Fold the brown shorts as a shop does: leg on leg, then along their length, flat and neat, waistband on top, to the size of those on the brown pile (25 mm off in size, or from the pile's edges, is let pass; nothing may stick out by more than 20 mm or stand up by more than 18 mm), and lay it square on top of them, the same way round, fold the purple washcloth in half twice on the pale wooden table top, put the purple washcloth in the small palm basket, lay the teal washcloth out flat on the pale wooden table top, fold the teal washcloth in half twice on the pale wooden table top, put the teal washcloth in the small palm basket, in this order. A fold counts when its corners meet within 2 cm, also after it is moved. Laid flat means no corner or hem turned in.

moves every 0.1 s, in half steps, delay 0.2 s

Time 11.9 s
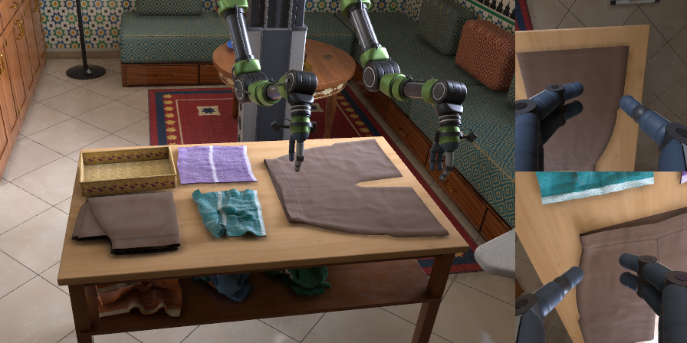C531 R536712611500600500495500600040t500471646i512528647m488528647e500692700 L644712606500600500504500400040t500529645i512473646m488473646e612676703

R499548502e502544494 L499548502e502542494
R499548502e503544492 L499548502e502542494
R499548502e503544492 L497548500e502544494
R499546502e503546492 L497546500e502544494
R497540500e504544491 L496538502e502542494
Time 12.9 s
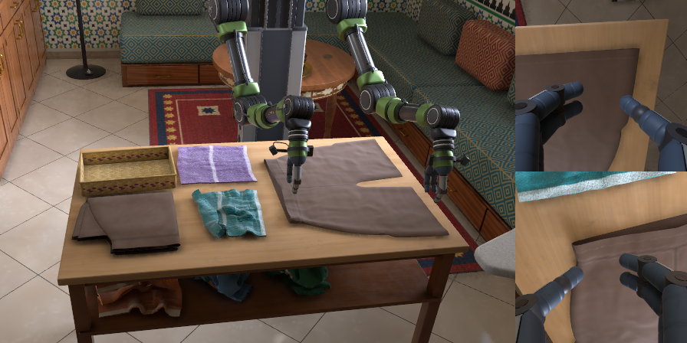C531 R536731611500600500495500600040t500471646i512528647m488528647e501712700 L644731606500600500504500400040t500529645i512473646m488473646e612697703

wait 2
R499502502
R499504502 L498504503
R499516502e502510494 L498516503e501510496
R499534502e502528494 L498532503e501526496
R499546502e502542494 L499546502e502540494
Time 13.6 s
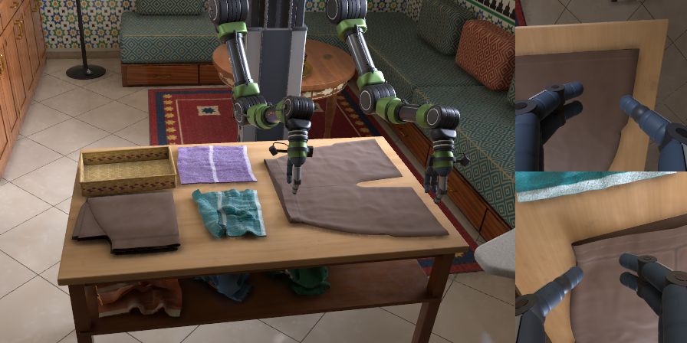C531 R536731611500600500495500600040t500471646i512528647m488528647e501712700 L644731606500600500504500400040t500529645i512473646m488473646e612697702

R499544502e502540494 L499546502e502538494
R499532502e502528494 L499532502e502526494
L499514502
hold
hold
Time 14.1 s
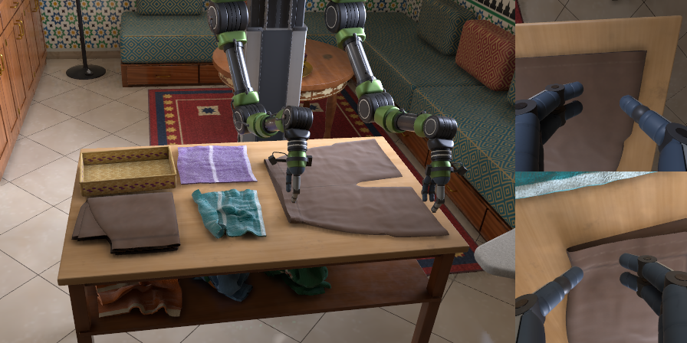C531 R536739611500600500495500600040t500471646i512528647m488528647e501721700 L644739606500600500504500400040t500529645i512473646m488473646e612705703

hold
hold
R501508491 L505508489
R505516482 L512514476
R510526472 L519524467
R512532469 L522532462500498500500
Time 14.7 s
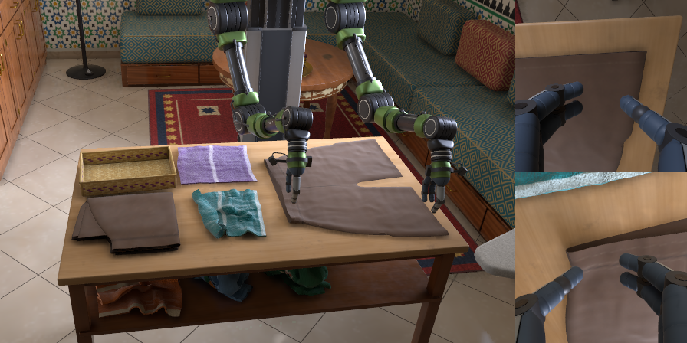C531 R536740611500600500495500600040t500471646i512528647m488528647e501721700 L644740606500600500504500400040t500529645i512473646m488473646e612705702

R511538471 L522538462
R508540474 L519540467
R505542482 L512538479
R502540490 L505536489
R500532497 L502530497
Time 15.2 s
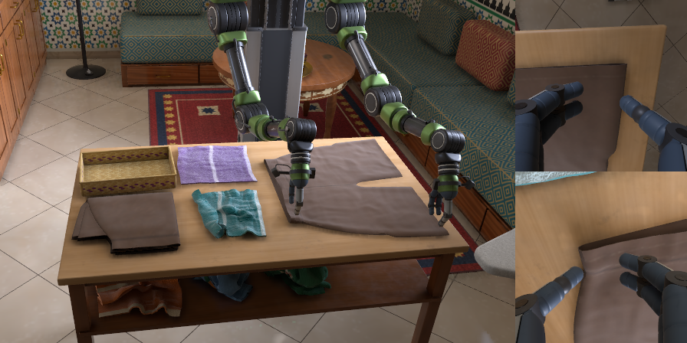C531 R539746605500600501495499600040t500471646i512528647m488528647e502718696 L649746598500600500505500400040t500529645i512473646m488473646e615694695

R499524502 L500522500
L499512502
hold
R499502502
L498500503
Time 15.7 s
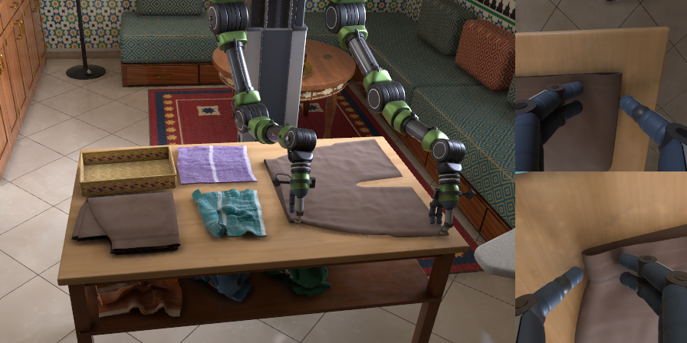C531 R540753603500600500495500600040t500471646i512528647m488528647e502719696 L650753596500600500505500400040t500529645i512473646m488473646e616691693

hold
hold
R499506502 L499506502
R499512502 L499512502
R499516502 L498514503
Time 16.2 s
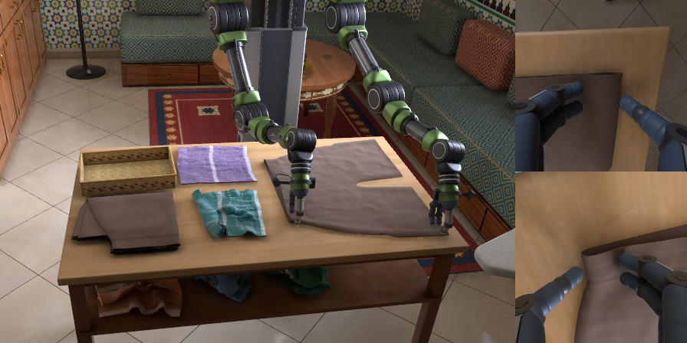C531 R540754603500600500495500600040t500471646i512528647m488528647e502719697 L650754596500600500505500400040t500529645i512473646m488473646e616691693

R499514502 L498512503
hold
hold
Li500499501
Lm500499501
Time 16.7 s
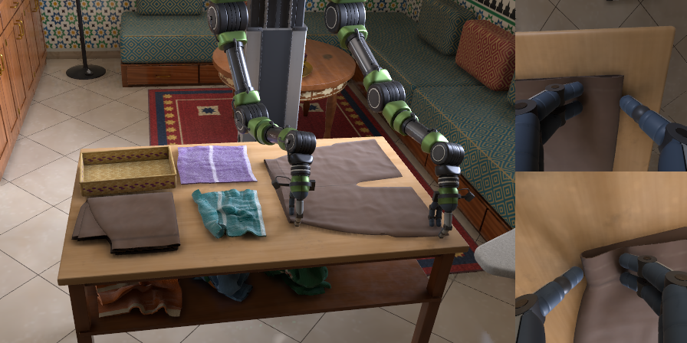C531 R540756603500600500495500600039t500471646i512528646m488528646e502719697 L650756596500600500505500400039t500529645i512473646m488473646e616690693

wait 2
R499508502i500501500 L498506503
R499510502 L499508502
Li500498500
Lm500498500
Ri500501501m500501501 L498508503
hold
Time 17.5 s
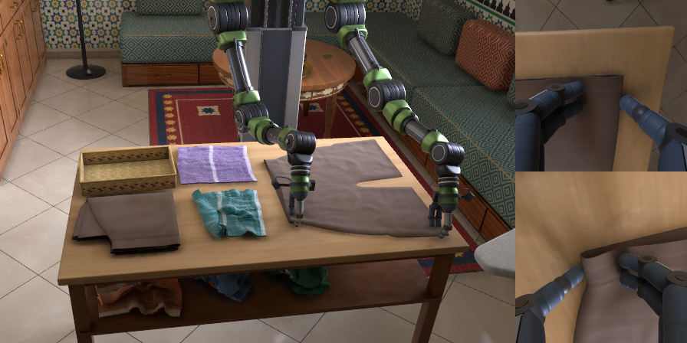C531 R540756603500600500495500600039t500471646i512528646m488528646e502719697 L650756596500600500505500400040t500529645i512472646m488473647e617689693

Ri500501501 L498508503
R499510502 Li500498501
Lm500498501
Rt500505500i500497501m500496501 Lt500497500i500502501m500503501
R498508503i500495500m500495500 L498506503t500496500i500504500m500504500
R498506506t500506500 L498506506t500496500m500505500
R498506506t500506500i500494500m500494500 L497506508t500496500i500505500m500505500
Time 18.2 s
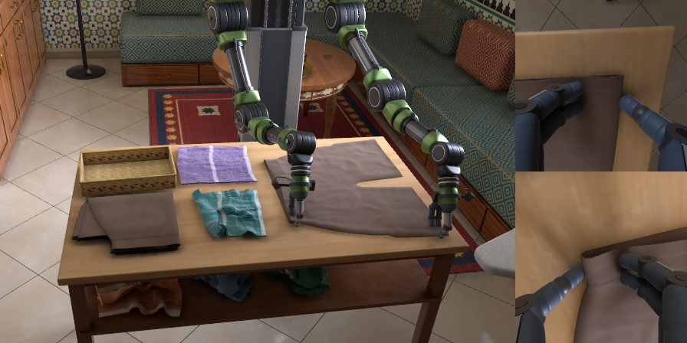C531 R540756603500600501495499600039t500472646i512528647m488528647e502718696 L650756596500600500505500400039t500529645i512473646m488473646e617689693

R498506506t500506500i500495500 L497504508t500496500m500505500
R497506508t500506500i500495500m500495500 L499504509t500496500i500504500m500505500
R499506509t500506500i500495500m500494500 L499506509t500496500i500504500m500505500
R499506509t500506500i500495500 L499506509t500496500i500504500m500505500
Rt500506500i500495500m500495500 L499504509t500496500i500504500m500504500
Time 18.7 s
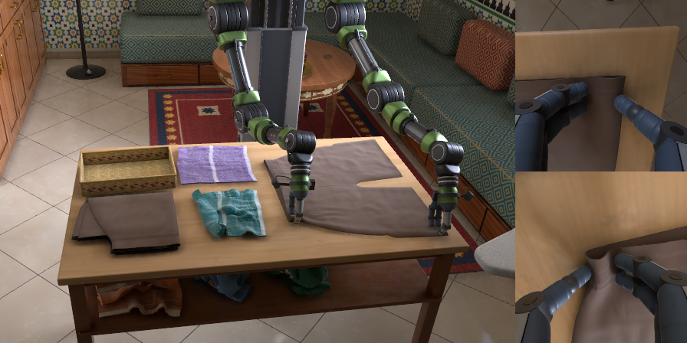C531 R540756604500600501495499600026t500480646i512523647m488523647e501719697 L650756597500600500505500400028t500523645i512478646m488478646e616692694

R498506506t500506500i500495500m500494500 Lt500496500m500504500
R497508508t500506500i500495500 L499506509t500496500i500504500m500505500
R497508508t500507500i500494500m500494500 L499506509t500495500
R497508508t500507499i500494500m500494500 L499506509t500495500i500504501m500505500
R497508508t500507499i500495500m500494500 L499506509t500495500i500503501m500505500
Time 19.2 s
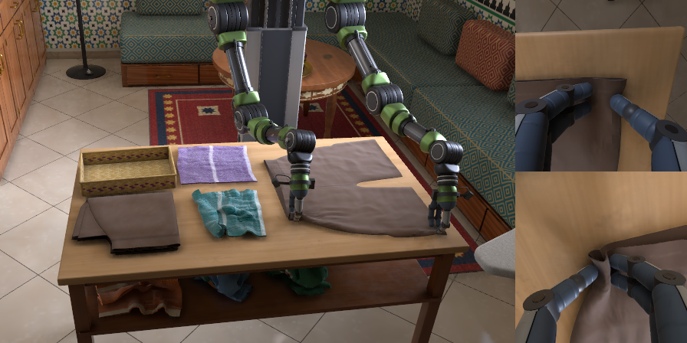C531 R540755605500600500496500600013t500488646i512517647m488517647e501720699 L650756598500600500505500400019t500519645i512482646m488483646e616695696

R497508508t500507499i500494500m500494500 L499506509t500495500i500504501m500505500
R498508506i500494499m500494499 Lt500494500i500505500m500505500
Rt500502498i500494499m500493499 Lt500494500i500505500m500505500
Rt500502498i500496499m500498499 Lt500494500i500505500m500506500
Rt500516493i500489496m500489496 Lt500494500i500505500m500506500
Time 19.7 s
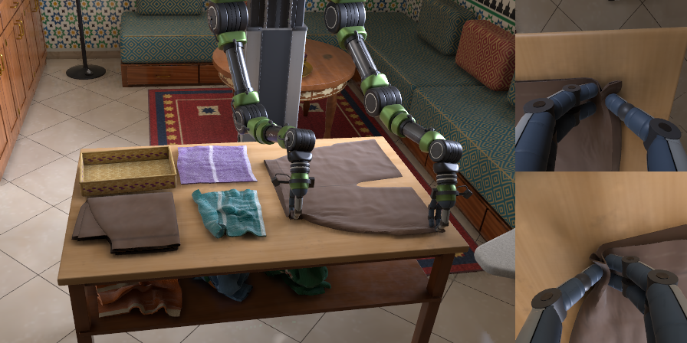C531 R540755607500600500496500600002t500493647i512512647m488512648e501721700 L650756599500600500505500400007t500513646i512489647m488488647e615697697

Rt500527485i500481491m500481491 Lt500494500i500506500m500507500
Rt500534478i500475487m500475487 Lt500493499i500506499m500507499
Lt500497499i500505499m500508499
Lt500490495i500509496m500508496
Lt500479488i500518491m500517491
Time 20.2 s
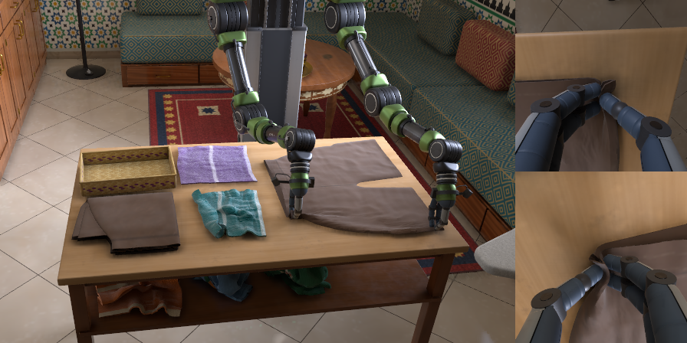C531 R540755607500600500496500600000t500494646i512511647m488511647e501721700 L650755600500600500505500400000t500507647i512492648m488494648e615697697

R499504502 L499500502t500469480i500526486m500524486
R498496503 L498488503t500468478i500527485m500525485
R498490503m500475487 L499476504t500470479m500523486
R498484503 L499466504t500474482
R498480503 L499458504m500520488
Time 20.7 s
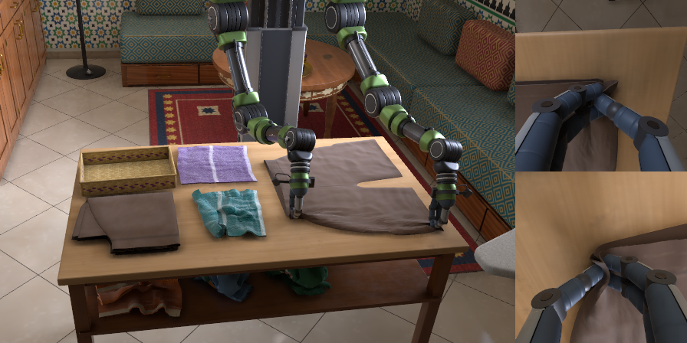C531 R540755607500600500496500600000t500494646i512511647m488511647e501721700 L650754600500600500505500400000t500500644i512494647m488500645e615697697

R498476503 L497452508
R497474505 L498448510
R498472506 L496446512
R497470508 L497442515
R496468509 L495438518
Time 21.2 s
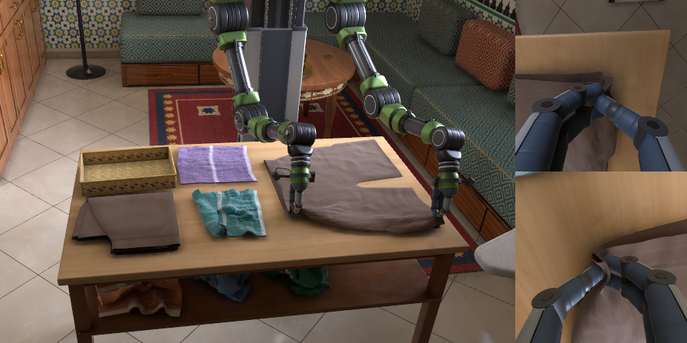C531 R539751607500600500495500600000t500495646i512510647m488510646e501721699 L650746601500600500505500400000t500500643i512494647m488501645e615699698

R495466511 L494434523
R495466514498500499500 L492432529498500499500
R496466517496498499500 L493430534496500499500
R495466518496500499500 L492430539494500498500
R495474514496500499500 L493448531
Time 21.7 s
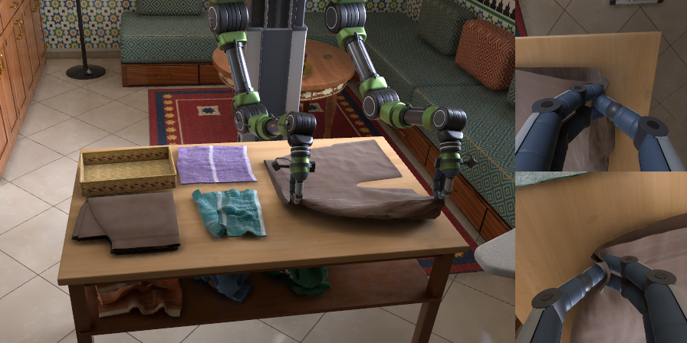C531 R539743609500600500496500600000t500495646i512510647m488510646e502720699 L649731605500600499505499400000t500500643i512494647m488501645e615700700

R496486509 L495472518
L497492508500500500500
L499500502
hold
hold
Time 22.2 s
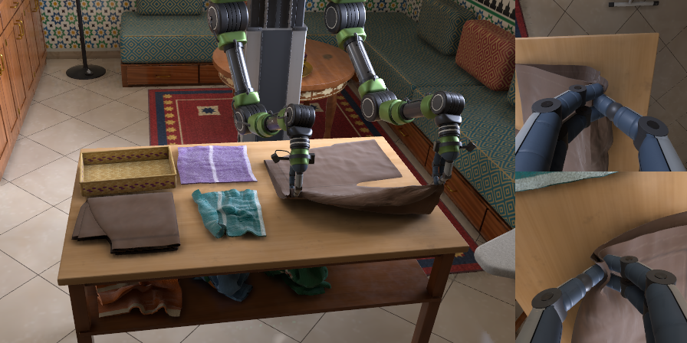C531 R539738612501600497495503600000t500495646i512510647m488510646e501721701 L648721610501600496505496400000t500500643i512494647m488501645e615703702

R499500502
hold
R500500500 L498500499
hold
hold
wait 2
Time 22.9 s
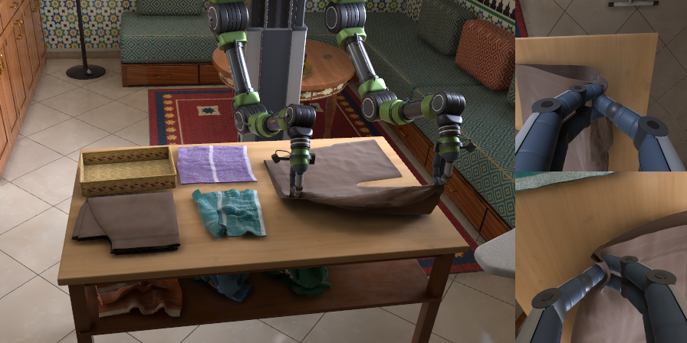C531 R539738612501600497495503600000t500495646i512510647m488510646e501721700 L648721610501600496505496400000t500500643i512494647m488501645e615703702

L500508497
L501518488502500501500
L503532482504500501500
L504540476
L504550473503500500500
L502560472504500501500
